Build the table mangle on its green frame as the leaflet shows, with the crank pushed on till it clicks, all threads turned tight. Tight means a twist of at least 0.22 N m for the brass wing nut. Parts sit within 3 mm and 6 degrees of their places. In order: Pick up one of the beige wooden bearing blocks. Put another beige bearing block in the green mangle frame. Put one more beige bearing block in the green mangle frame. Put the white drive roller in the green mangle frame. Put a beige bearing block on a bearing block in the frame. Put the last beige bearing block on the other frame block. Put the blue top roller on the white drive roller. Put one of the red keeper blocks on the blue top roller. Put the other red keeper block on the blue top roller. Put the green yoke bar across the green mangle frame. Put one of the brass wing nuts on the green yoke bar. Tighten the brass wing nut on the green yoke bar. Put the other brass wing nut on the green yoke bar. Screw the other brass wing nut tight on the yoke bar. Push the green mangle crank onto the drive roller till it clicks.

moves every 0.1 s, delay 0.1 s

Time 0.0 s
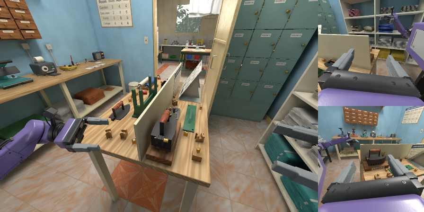C532 R564555292420507559556474579094e624607200 L449577323600507503501523403094e366596245 E508532

hold
R500499500 L500498500
R500495500e500495500 L500495500e500495500
R500489500e500489500 L500489500e500489500
R500483500e500483500 L500483500e500483500
R500478500e500478500 L500478500e500478500
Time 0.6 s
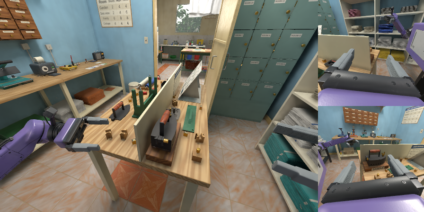C532 R564555292420507559556474579094e624606200 L449577323600507503501523403094e366595245 E508532

R500473500e501474501 L500473500e500475500
R500468500e502470503 L500468500e500472501
R500468500e502470502 L500468500e500472501
R500471500e501472501 L500471500e500472500
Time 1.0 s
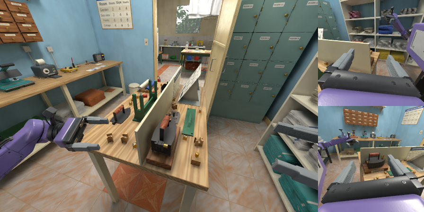C532 R564553292420507559556474579094e625606200 L449575323600507503501523403094e366596246 E508532

R500473500e500474500 L500474500e500473500
R500474500e500474500 L500474500e500473500
R500475500e500475499 L500475500e500474500
R500476500e499476499 L500476500e500475500
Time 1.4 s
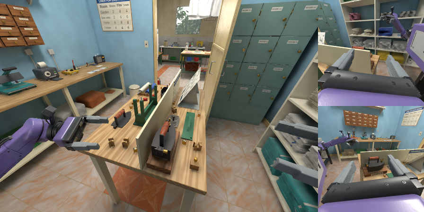C532 R564553292420507559556474579094e625606200 L449575323600507503501523403094e366596246 E508532

R500475500e499475499 L500475500e500475500
R500473500e500473500 L500473500e500473500
R500472499e500473500 L500472499e500473500
R500473499e500474500 L500473499e500473500
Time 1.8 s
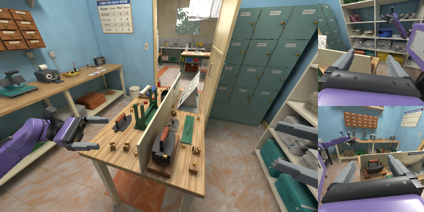C532 R564553292420507559556474579094e625605200 L449576323600507503501523403094e366595246 E508532

R500474500e500474500 L500474500e500474500
R500474500e500474500 L500474500e500474500
R500474500e500473500 L500474500e500474500
R500474500e500474500 L500474500e500474500
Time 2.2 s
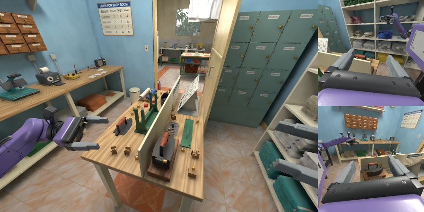C532 R564553292420507559556474579094e625605200 L449575323600507503501523403094e366595246 E508532

R500475500e500475500 L500475500e500475500
R500476500e500476500 L500476500e500476500
R500476500e500476500 L500476500e500476500
R500476500e500476500 L500476500e500476500
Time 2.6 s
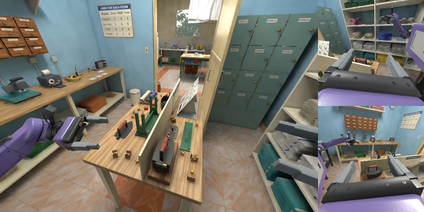C532 R564553292420507559556474579094e625605200 L449575323600507503501523403094e366595246 E508532

R500476500e500476500 L500476500e500476500
R500477500e499477499 L500477500e500476500
R500480500e498478498 L500479500e500476499
R500484500e497481497 L500484500e500480498
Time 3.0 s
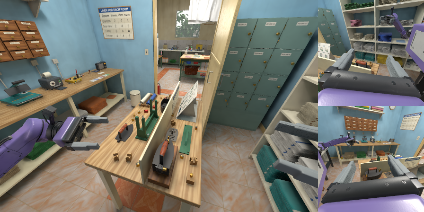C532 R564553292420507559556474579094e624605200 L449576323600507503501523403094e366595246 E508532

R500490500e498488497 L500490500e500487499
hold
hold
hold
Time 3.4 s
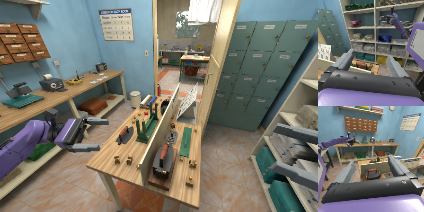C532 R564555292420507559556474579094e624607199 L449577323600507503501523403094e366596246 E508532

R499511507498499499495 L501499514498494501500
R498525515497497497486 L501499528495488502500
R497541524494495495500 L502500542493482502500
R497551531493494494491 L502500548492480502500
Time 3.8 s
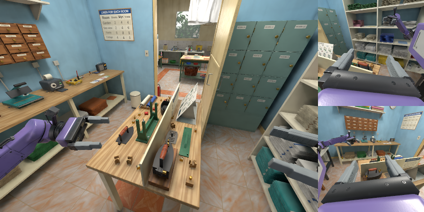C532 R563560295419510557554474580080e625606200 L449577329599509511509520402094e366594248 E508532

R497557534492494494500 L502501551492479503500
R497559534492494493492 L501501551492478503500
R497559534492494493500 L500504549492478503500
R497559534492494493494 L498507547491478503500
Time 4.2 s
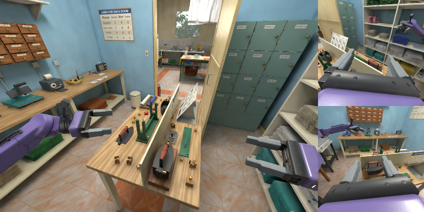C532 R562579306416520550546479586063e628599205 L450578345593514533532511406094e366586252 E508532

R496559534492494493500 L496514545491478504500
R497559535492494492495 L494520543491478504500
R497559535493494492500 L492526539491478505500
R497560535493494491497 L489531536491478505500
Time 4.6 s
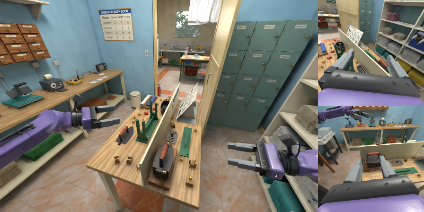C532 R561599318414532540537484592052e632583218 L448583361582522553554504416094e367581257 E508532

R498560535493494491500e493453562 L487531531491479506500
R497557534493494492500e489473562 L489530526491480505500
R497546528495495494500e489492551 L500523517492486504500e506473512
R497534521496496495500e491501537 L500516511494489503500e508456507
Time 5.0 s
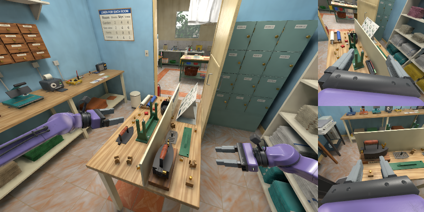C532 R560619330415543530528488595049e629571238 L445593371565534568572499431094e369576261 E508532

R498525515498497496500e493505527 L491508507496490503500e511444501
R499522512498498497497e493506523 L483506505496489504500e513446497
R498522512498498497497e493508522 L483507504496490503500e516449498
R497531519497496495500e489513530 L485510505494488504500e529436503
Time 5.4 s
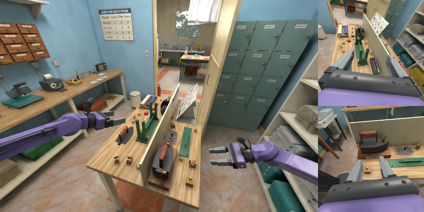C532 R559630336416548525523491597046e627573247 L442597374554540574581498441094e372558262 E508532

R497544527496495493500e483521541 L484513507492485505500
R498555532495493492500e476528549 L482514508491481506500
R499559534494493492500e469531550 L481513507491479506500e546447508
R499558533494493491500e463531550 L482511506492480506500e567446513
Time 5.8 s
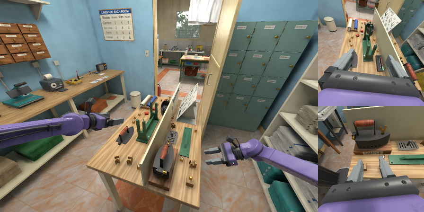C532 R559644344418555517516494599046e619581262 L437601376540549578590498455094e389534264 E508532

R497555531494494491500e457530548 L482512504491482506500e564457513
R495544525496495493500 L484510502493486505500
R497533517497497495500 L494504501496493502500
R499518510499498497500
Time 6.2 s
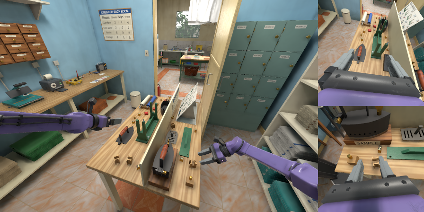C532 R558662354422563507508500600046e606590276 L432604377522557579596500473094e405523267 E508532

R499507504
hold
hold
hold
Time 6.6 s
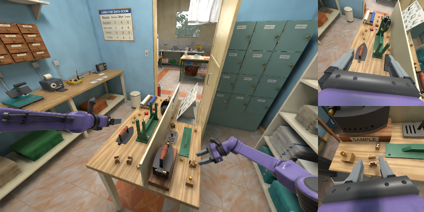C532 R558665356424564505507500600046e604592278 L432604377521558579597500474094e406523268 E508532

hold
R496509501
R491518501
R487526502
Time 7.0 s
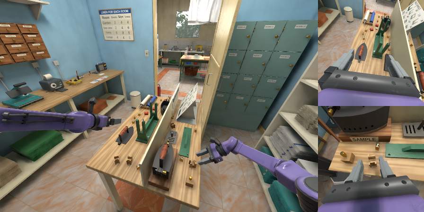C532 R557667356424564505507500600046e602593279 L432604377521558579597500474094e406523268 E508532

R487527502501501500500
R488525502e489519503
R490520501e492518501
R494513500e494512501
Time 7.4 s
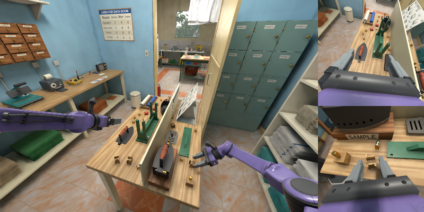C532 R553676356424564506508500600046e598600280 L432604377521558579597500474094e406523267 E508532

hold
L500500500
hold
hold
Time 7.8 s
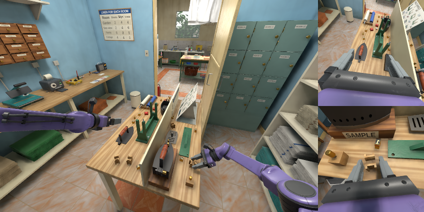C532 R552678356424564506508499600046e598601280 L432604377521558579597500474094e406523268 E508532

R500500500500500500460
R500500500500500500460
R500500500500500500460
R500500500500500500490
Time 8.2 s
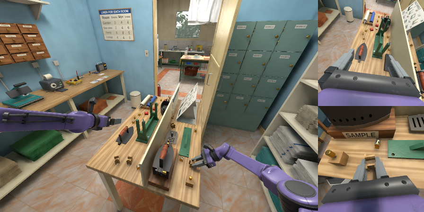C532 R552678357424564506508499600027e598601280 L432604377521558579597500474094e406523268 E508532

R500500500500500500490
R500500500500500500490
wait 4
R500486500
R501473500500501500500
R507460500500506500500
R513456499500511501500
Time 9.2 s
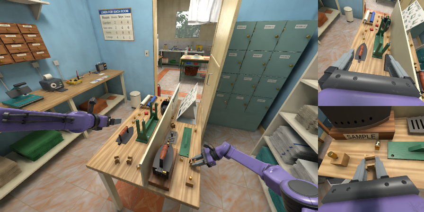C532 R552671357424565508510499600027e602596278 L432604377521558579597500474094e406523267 E508532

R519457499500517502500
R522461499501520502500
R524464499501522502500
R524465499501522501500
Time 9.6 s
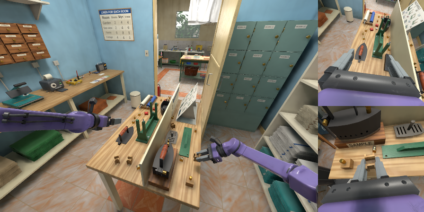C532 R559657356427563525532499595027e615587268 L432604377521558579597500474094e406523268 E508532

R525465499500522502500
R525465499500521501500
R526465498500522502500e518478469
R526465499501522501500e515476470
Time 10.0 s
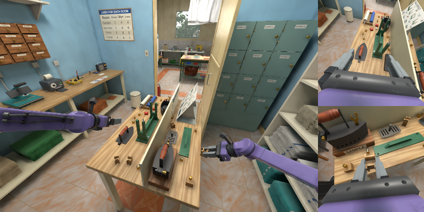C532 R567647356434562541552499585027e623580257 L432604377521558579597500474094e406523268 E508532

R526465498501522501500
R526466498501522501500
R526466498501522501500
R526466498501522501500
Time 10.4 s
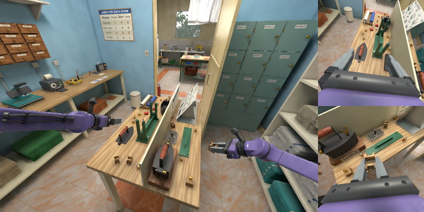C532 R577633355448561560575499566027e627572246 L432604377521558579597500474094e406523268 E508532

R526465498501522501500
R526465498501522501500
R527465498501522501500e492457484
R527465498501522501500
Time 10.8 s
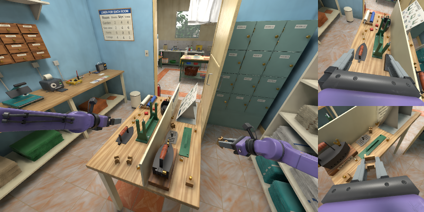C532 R586622355464559572590499545027e627561238 L432604377521558579597500474094e406523268 E508532

R528465498501523501500
R529465497501523500500
R530465496501523500500
R530464496500522500500
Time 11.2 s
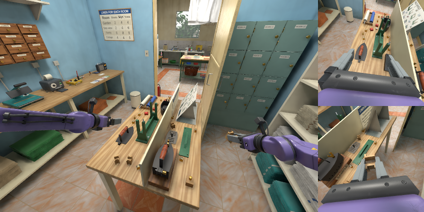C532 R594612354481558579597500523027e613536238 L432604377521558579597500474094e406523268 E508532

R527466497501521500500
R522472497501518500500
R515482498
R508491500
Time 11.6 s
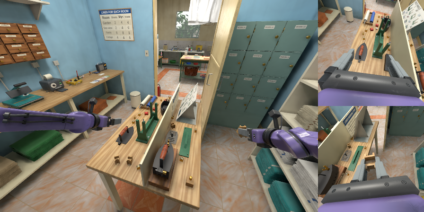C532 R603601352500557582600500500027e593520239 L432604377521558579597500474094e406523268 E508532

R503498501500502500500
hold
hold
R499500500
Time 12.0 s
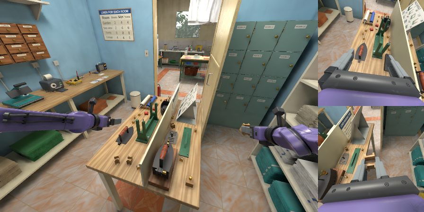C532 R604600352502557582600500497027e591519240 L432604377521558579597500474094e406523268 E508532

hold
hold
B500500497
B502500490
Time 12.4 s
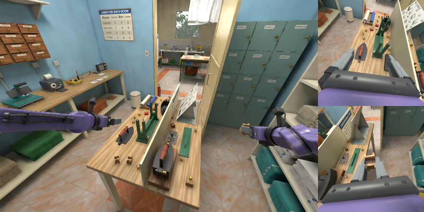C532 R604600352502557582600500497027e592519240 L432604377521558579597500474094e406523268 E508532

B504500478
R501500500 L501500501 B506500465
R503501500 B508500453
L503500501 B509500444
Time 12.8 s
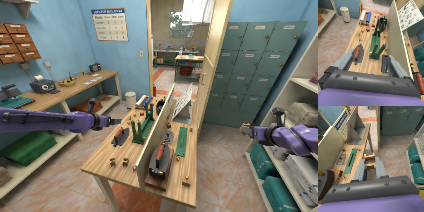C532 R604600352503557582600500497027e593519238 L432604377521557579597500474094e408523270 E508532

R503501499 B511499436
L502499500 B512499429
B513499424
L501500500 B513499421
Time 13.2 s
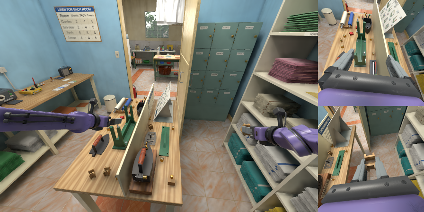C532 R604600352502557582600500497027e593520237 L432604378521558579597500474094e408523271 E508532

R501500499 L501500500 B513499419
B513499420
B513499422
R500499499 B513499426
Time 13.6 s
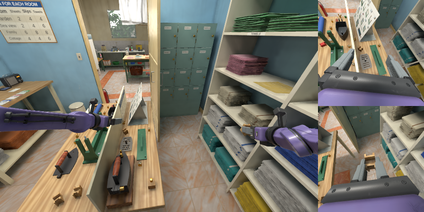C532 R604600352502557582600500497027e592520239 L433604378521558579597500474094e406523268 E508532

B512499432
B510499440
R498499500 L499500499 B508499449
B507499459
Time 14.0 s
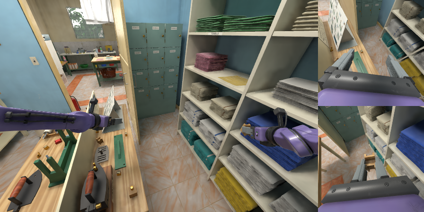C532 R604600352502557582600500497027e593520237 L433604378521558579597500474094e407523270 E508532

L498499498 B505500471
B503500483
R498499501 L497500499
hold
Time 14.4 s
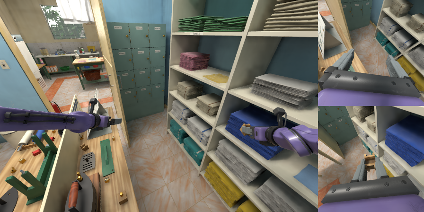C532 R604600352502557582600500497027e592519239 L432604377521558579597500474094e406523268 E508532

R498499500
hold
hold
hold
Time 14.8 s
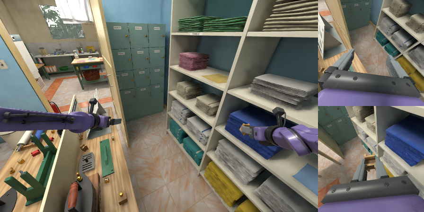C532 R604600352502557582600500497027e592519240 L432604377521558579597500474094e406523268 E508532

L490509502500494500493
L479519504500487500483e522497514
L469528505500481500500e530498522
L465532507500479500491e530502526
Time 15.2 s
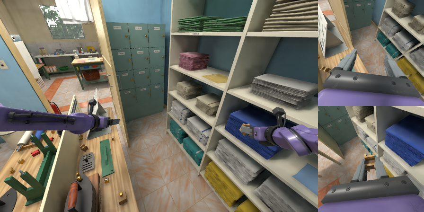C532 R604600352502557582600500497027e592519240 L427609379512558581599500485077e412522272 E508532

L463534507500477500500e527507529
L462534507500477501492e523512530
L461534505500476501500e519516530
L461535505500477501494e515519530
